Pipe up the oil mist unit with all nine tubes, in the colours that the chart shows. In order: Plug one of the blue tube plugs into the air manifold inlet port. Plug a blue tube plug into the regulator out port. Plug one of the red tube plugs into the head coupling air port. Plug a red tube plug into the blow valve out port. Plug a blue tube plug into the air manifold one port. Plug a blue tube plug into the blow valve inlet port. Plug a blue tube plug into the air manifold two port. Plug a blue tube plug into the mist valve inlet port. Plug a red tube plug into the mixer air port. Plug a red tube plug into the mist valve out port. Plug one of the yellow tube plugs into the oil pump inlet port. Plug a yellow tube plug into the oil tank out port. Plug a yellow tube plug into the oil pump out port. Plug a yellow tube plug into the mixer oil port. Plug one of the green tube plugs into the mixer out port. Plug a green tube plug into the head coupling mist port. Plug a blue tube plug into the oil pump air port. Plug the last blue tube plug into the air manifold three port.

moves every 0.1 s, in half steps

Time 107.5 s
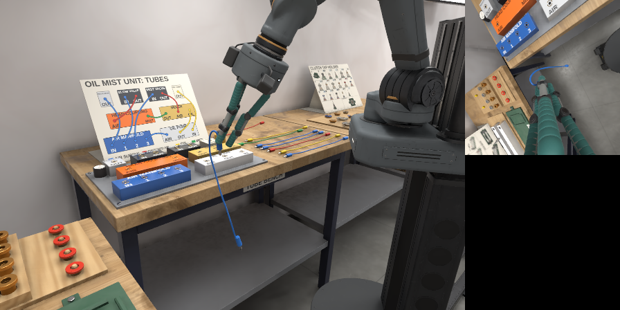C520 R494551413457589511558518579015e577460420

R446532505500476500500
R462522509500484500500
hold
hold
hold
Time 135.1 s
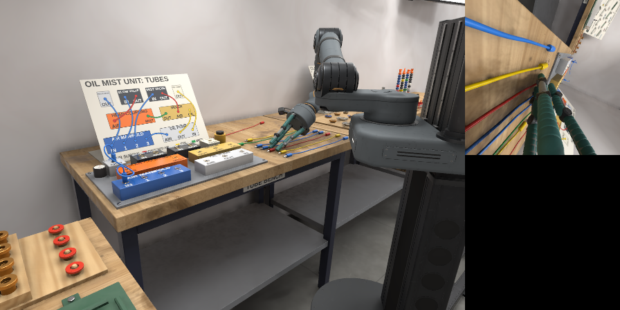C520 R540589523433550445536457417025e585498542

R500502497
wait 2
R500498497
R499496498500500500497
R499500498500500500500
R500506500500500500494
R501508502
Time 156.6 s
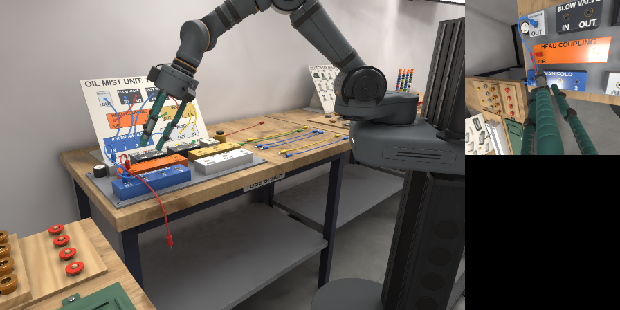C520 R447561442454588486520525595042e534472447

R568496414500536490500
R565498417500536490500
R562502419498538491500
R558510424498538491500
R554522432500536490500
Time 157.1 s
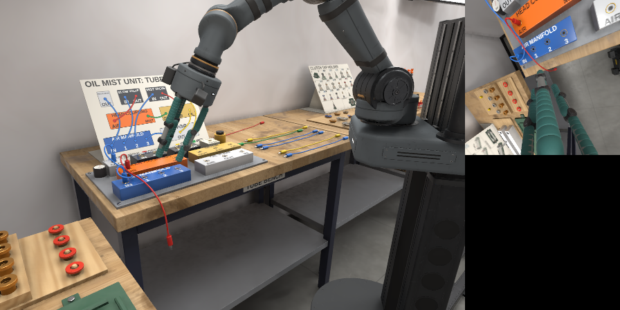C520 R464561420459591499553524581042e547470428

R549532441501536492500
R540546450500538493500
R532556459498538491500
R526570471498536491500
R517582480500536493500
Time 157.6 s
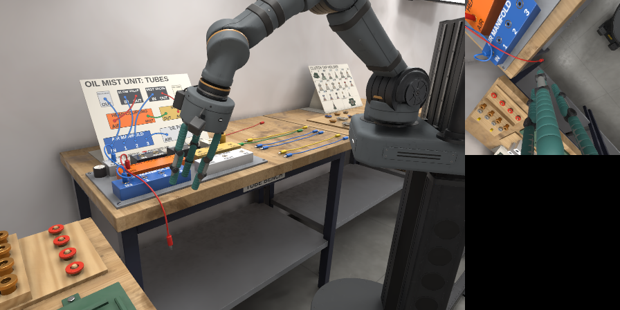C520 R473574408468594511579520558042e547477415

R512592489500536493500
R506600495498536494500
R504604499498534494500
R503604500498532494500
R503590500496530495500
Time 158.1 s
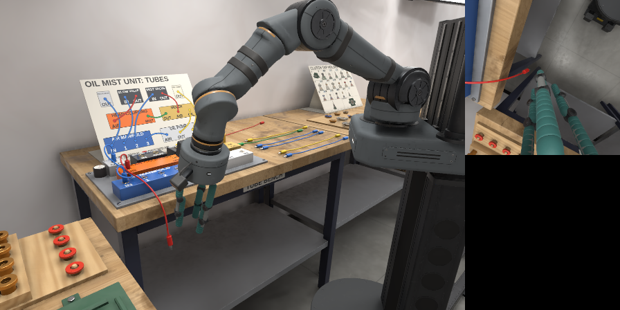C520 R475601406480596519595514529042e536496408

R501572502498524497500
R500546500499514498500
hold
R499502498498502501500
hold
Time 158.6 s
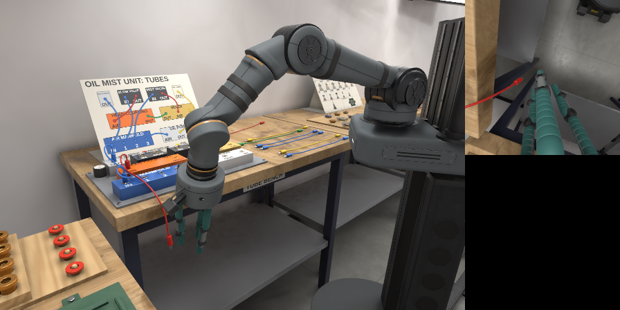C520 R475611406484597521598512517042e532505407

hold
R476506505500498497503
R452512513502498496500
R438518527502500493500
R441518531501500494500
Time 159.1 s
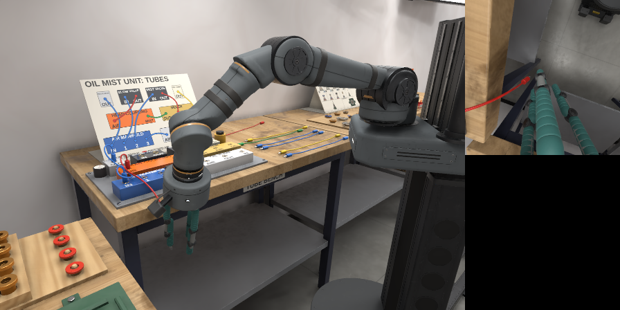C520 R467614409487597522598509517045e524511410

R454512532
R470506527
R485502516
hold
hold
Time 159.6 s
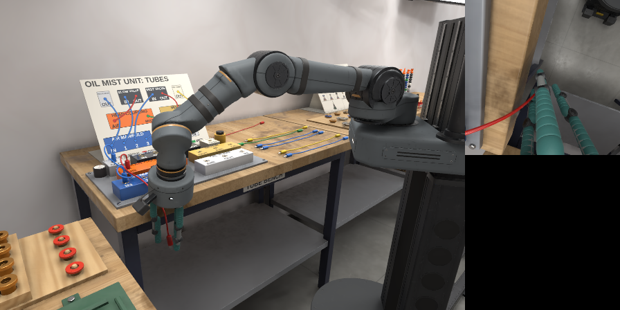C520 R460615415488597522598508517045e519517415

R500500500500500500487
R500500500
hold
hold
R500500500500500500488
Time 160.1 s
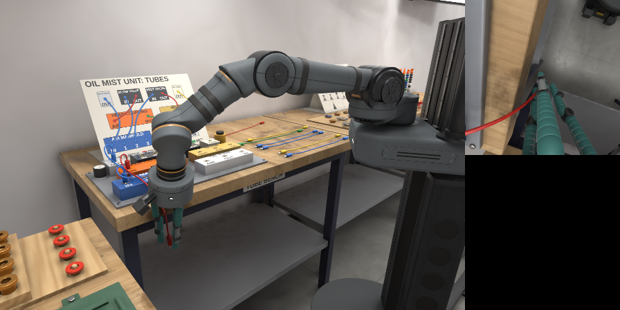C520 R460615415488597522598508517032e519517415

hold
R500500500
hold
hold
hold
R502500499
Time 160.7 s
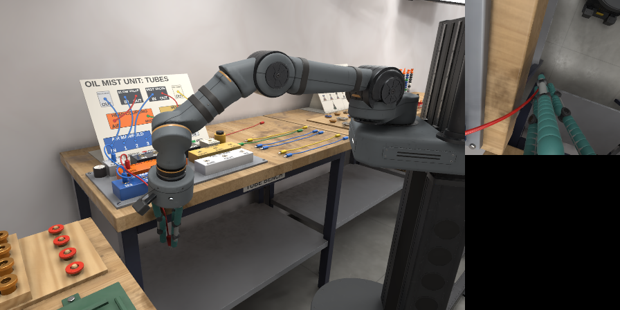C520 R460615415488597522598508517021e519517415

R504502495
hold
hold
hold
R500500500500500500479
hold
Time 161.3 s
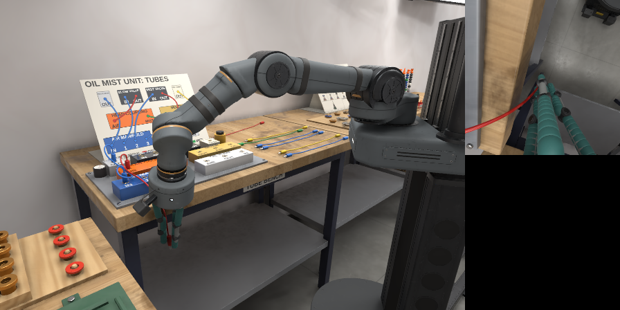C520 R461616414488597522598508517019e519517414

hold
hold
hold
hold
hold
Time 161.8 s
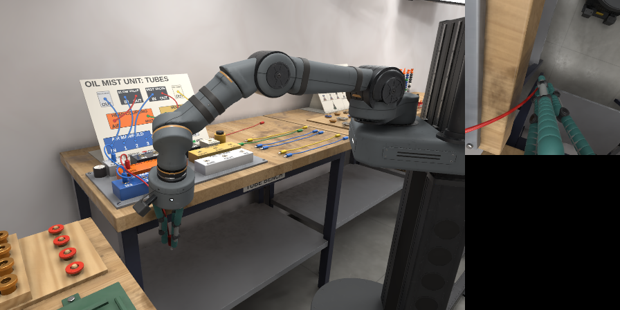C520 R461616414488597522598508517015e519517414

hold
hold
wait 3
R509470496
R517438492
R522410493501498502500
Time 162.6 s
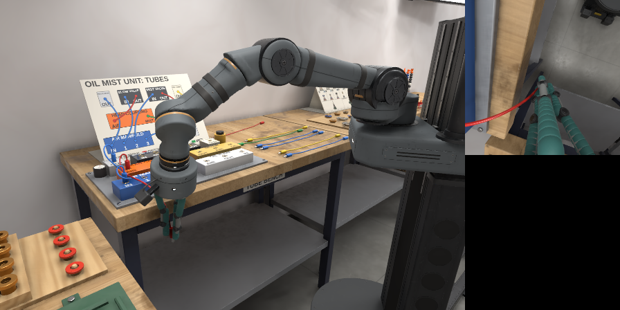C520 R463607413487597521598509518015e521510414

R521398502503496500500e538428497
R514392515502492499500e533426510
R505394526502488499500
R497394540501484502500
R493398545501482502500
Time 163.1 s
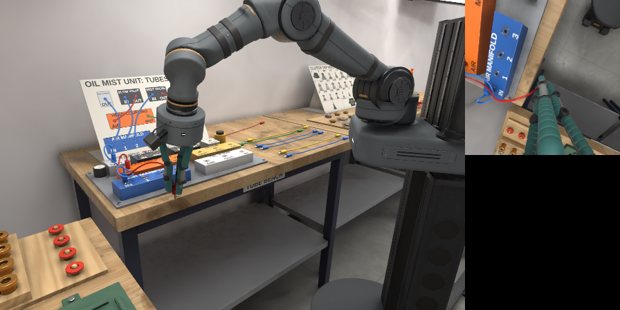C520 R465579419483596520595511528015e531490418

R492398546501482502500
R490398547501482502500
R489400548501482502500
R490400550501482502500
R489400548501482502500
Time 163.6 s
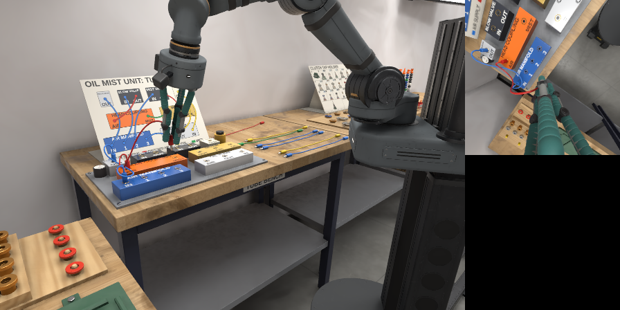C520 R463551432477596517589513544015e537475428

R489400548501482502500
R487402552501480502500
R484408559501478504500
R478426574501478504500
R470448587501478504500
